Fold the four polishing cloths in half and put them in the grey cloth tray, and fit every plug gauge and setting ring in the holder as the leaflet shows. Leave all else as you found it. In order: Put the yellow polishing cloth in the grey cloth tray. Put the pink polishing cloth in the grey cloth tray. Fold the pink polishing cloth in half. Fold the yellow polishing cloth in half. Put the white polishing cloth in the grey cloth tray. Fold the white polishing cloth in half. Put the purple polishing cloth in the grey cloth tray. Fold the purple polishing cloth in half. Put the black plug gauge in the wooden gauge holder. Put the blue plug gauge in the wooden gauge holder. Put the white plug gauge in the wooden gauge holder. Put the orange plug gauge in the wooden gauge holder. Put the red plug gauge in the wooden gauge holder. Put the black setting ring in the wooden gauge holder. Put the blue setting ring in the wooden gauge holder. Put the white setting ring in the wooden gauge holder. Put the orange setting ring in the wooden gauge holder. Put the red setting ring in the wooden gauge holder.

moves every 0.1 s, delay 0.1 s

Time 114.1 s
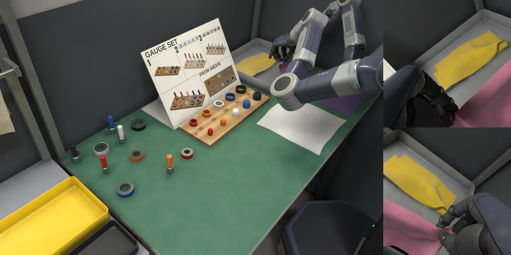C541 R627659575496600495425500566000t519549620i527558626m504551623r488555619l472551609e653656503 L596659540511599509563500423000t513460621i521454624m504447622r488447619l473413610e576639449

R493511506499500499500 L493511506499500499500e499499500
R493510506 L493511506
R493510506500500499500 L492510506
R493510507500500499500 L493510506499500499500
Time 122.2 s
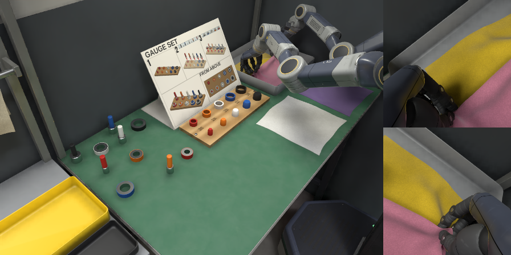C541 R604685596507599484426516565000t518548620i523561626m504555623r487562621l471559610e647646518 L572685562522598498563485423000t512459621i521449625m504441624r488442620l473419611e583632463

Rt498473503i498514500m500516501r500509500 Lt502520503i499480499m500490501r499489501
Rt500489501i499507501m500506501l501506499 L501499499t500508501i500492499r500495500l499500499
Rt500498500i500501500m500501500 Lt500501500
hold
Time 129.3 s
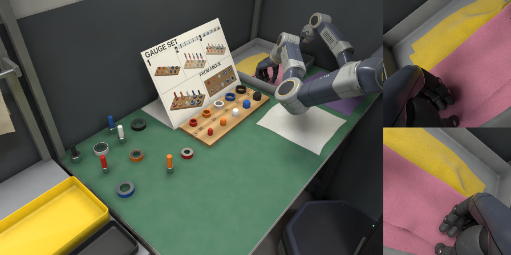C541 R617689581507599485426515566016t515531624i521562625m504563626r487562621l472565609e655658504 L588688547522597498563484424016t515469625i521438625m503438626r487437622l472435610e581644450

R504501496
Lm501500500
L501501498
R501500499
hold
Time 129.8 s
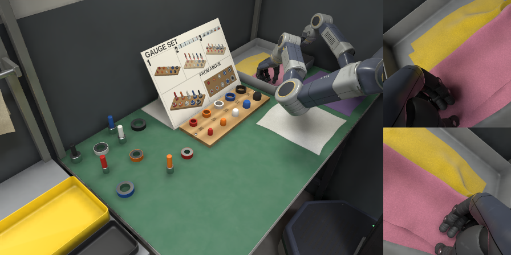C541 R618689580507599485426516565016t515531624i521562625m504562625r487562621l472565609e656659503 L588689546522598498563484424016t515469625i521438625m504438625r487437622l472435610e581644449

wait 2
R501498499 L501496499t500498500i500501500m500501500r500505500l500505500
R501496499m501500500 L501490499t501491498i500503499m500502499r500506500l500506500
R500493499 L501483500t500497500i500502500m500503500r500503500l500503500
R500490499 L500478500t501492497i500503499m500502499r500503500l501503500
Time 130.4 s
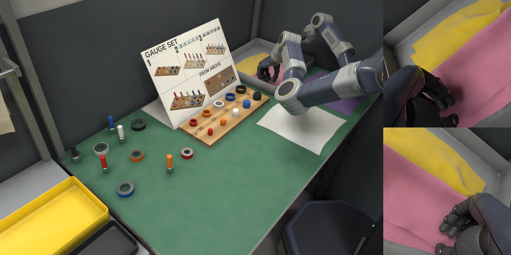C541 R618687580507598484426516565016t515531624i521562625m505562626r487562621l472565609e656658504 L589685546522597498563484424008t515463624i521440625m504440625r487442622l472440610e581643450

R500487499m499500500 L496476505501501501500t501485494i500508497m500504498r500502500
R501487499m499500500 L492478510502501503500t499500500i500499500m499500500r500499500l500499500
R501487500 L487486516503501505500t500496499i500502500m500502500
R501486500 L484495521504502506500t501491497i499505499m500503500
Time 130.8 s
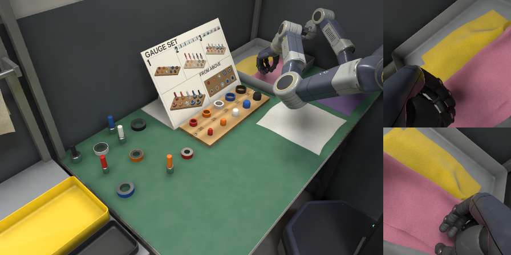C541 R618682580507599484426516566016t515531624i521562625m504562625r487562621l472565609e654657505 L585677551518598500562488423001t515458622i521442624m504442624r487442622l472440610e580639453

R502486499501500501500 L483498522504502506500t502486494i499508497m501504498
R503487499502500502500 L482499522504501506500t499510503i500498501m500498501e502487513
R504487498503500502500 L482499522504502506500
R504487498503500502500 L482500522504502506500
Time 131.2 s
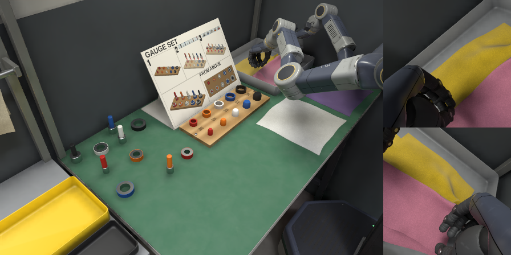C541 R619677580505599486426513566016t515531624i521562625m504562625r487562621l472565609e653656505 L578676560511599504561497421000t515457622i520443624m504443624r487441622l472439610e580635457

R504487499503501502500 L483500522505502506500
R505487499503501503500 L483501521505502506500
R505488499503500503500 L485508518504501505500
R505488499503500503500 L489515514503501504500
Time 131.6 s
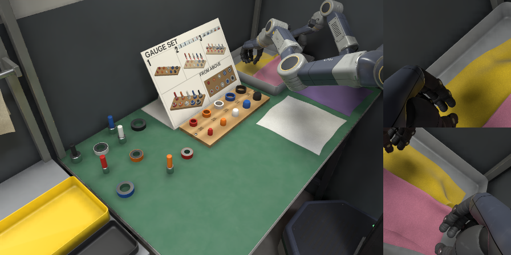C541 R621671580501600492426506567016t515531624i521562625m504562625r487562621l472565609e654657504 L569678571502599510558507419008t515465624i521442625m504441625r487441622l472439610e584630465

R505489499503501503500 L494520507
R505490499 L498521501502500501500
R503492499502500501500 L501518498
R502494499502500501500 L501513498
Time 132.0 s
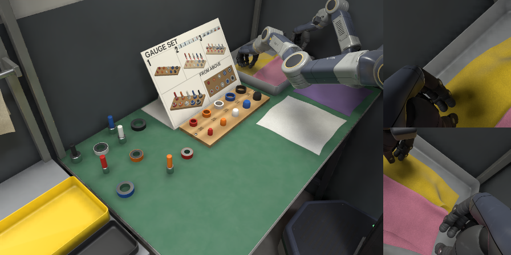C541 R622667581498600495427502568016t515531624i521562625m504562625r487562621l472565609e654657504 L567686574500599512557510419008t515465624i521442625m504441625r487441622l472439610e587630467

hold
hold
hold
L500500498
hold
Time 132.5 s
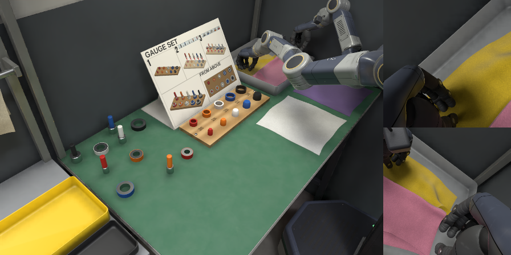C541 R622667581497600496426501568016t515531624i521562625m504562625r487562621l472565609e654657504 L567688574500599513557510419008t515465624i521442625m504441625r487441622l472439610e588632467

L501500498
L501501499
hold
L501500498
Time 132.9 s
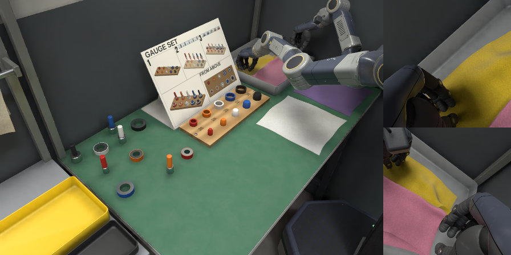C541 R622667581497600496426501568016t515531624i521562625m504562625r487562621l472565609e654657504 L567689574500599513557510419008t515465624i521442625m504441625r487441622l472439610e589632467

hold
L500500498
hold
L501500499
hold
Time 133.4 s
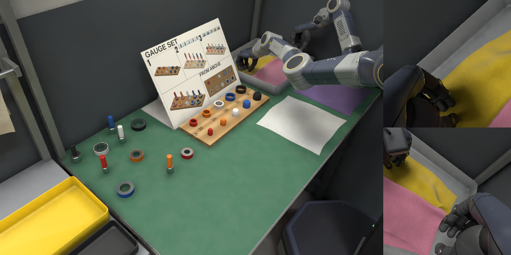C541 R622667581497600496426501568016t515531624i521562625m504562625r487562621l472565609e654657504 L567689574500599513557510419008t515465624i521442625m504441625r487441622l472439610e589632467

Lt501500500
R500499499
hold
Lt501500501
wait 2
L500501499
Lt501500500
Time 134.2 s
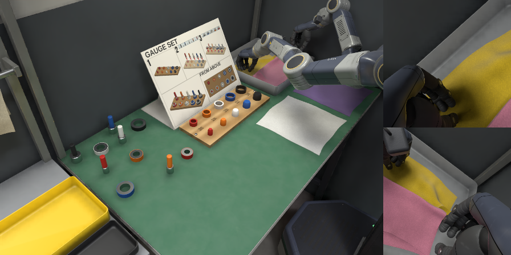C541 R622666581497600496426501568016t515531624i521562625m504562625r487562621l472565609e654657504 L567689574500599513557510419008t515465625i521442625m504441625r487441622l472439610e589632467

hold
L501501498
L502501497
L502501495
L503501494t501501500
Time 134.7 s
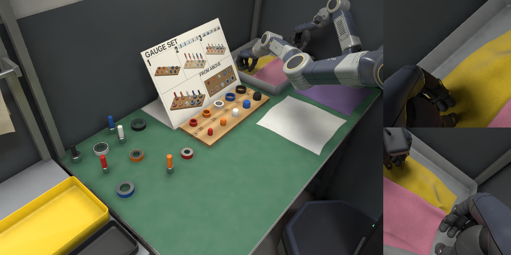C541 R622667581497600496426501568016t515531624i521562625m504562625r487562621l472565609e654657504 L567689573500599513557510419008t515464625i521442625m504441625r487441622l472439610e589632467

L503501494
L503500494
L503500494t500505500
L503501494t500505501
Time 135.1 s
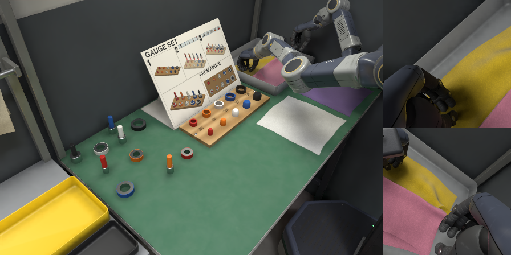C541 R622667581497600496426501568016t515531624i521562625m504562625r487562621l472565609e654657504 L568689571500599513557510419006t516462624i521442625m504441625r487441622l472439610e587634464

L503501494
L503501494t499504501i500499500r500503500l500503500
L503501494t499499500i500501500m500501500r500505500l500505500
L502501494t500494498i500504499m500503499
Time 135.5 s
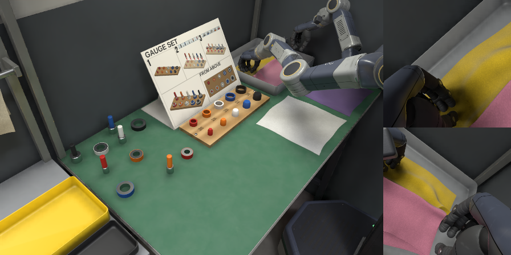C541 R622667581497600496426501568016t515531624i521562625m504562625r487562621l472565609e654657504 L569690570500599513557511419006t516462623i521442625m504441625r487442622l472440610e586636462

L502501494t500494498
L502501494r500502500l501502500
L503501495t500499500
Lt500501501i500499500m500501500
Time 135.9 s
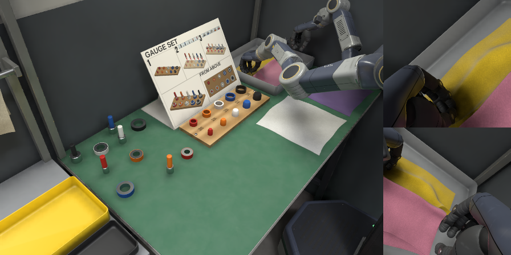C541 R622667581497600496426501568016t515531624i521562625m504562625r487562621l472565609e654657504 L570690568500599513557511419000t516457622i521445624m504443625r487446622l472444610e585637461

Lt500502501
Lt499503501
Lt499504501
Li500499501m500500501
L500499499t499504502
L501497498t499507502i500496501m500497501r500497500l499497500
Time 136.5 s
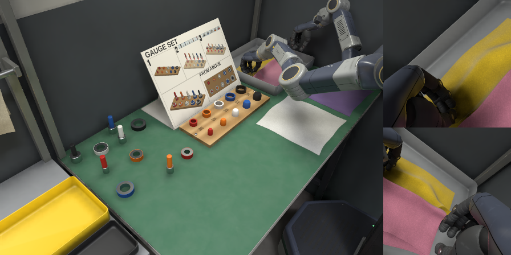C541 R622667581497600496426501568016t515531624i521562625m504562625r487562621l472565609e654657504 L570690568500599513557510419002t516460623i521443625m504443625r487447622l473445610e585637460

L501495498t499513502i500490501m500490501r500488501l499490501
L500490498t500519501i500484500m500486500r500483500l498482500
L500483499t500517500i500485500m500486500r500482500l500484500
L502479498500499500500m500490500r500488499l501490499
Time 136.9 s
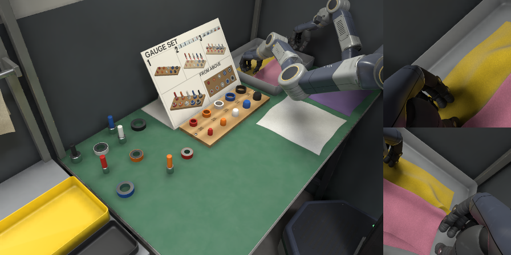C541 R622667581497600496426501568016t515531624i521562625m504562625r487562621l472565609e654657504 L570687567500599513558510419028t515474625i521431626m504432626r487434622l471432610e585637460

L505477495m500495500l501493499
L507478491500498499500l501496499
L508479488500497498500r500499500
L510481487500496497500
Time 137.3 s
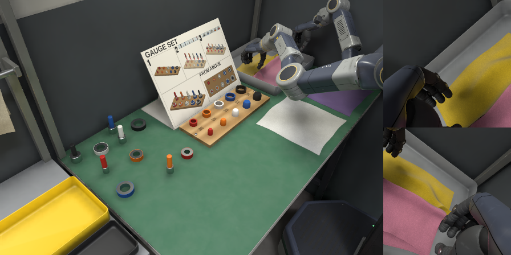C541 R622667581497600496426501568016t515531624i521562625m504562625r487562621l472565609e654657504 L573676564501599513560510421042t515482624i521425625m504425626r487425622l472423609e582636458

L510481488500496497500
L509482489500497498500
L509484490499497498500e495496498
L507488491
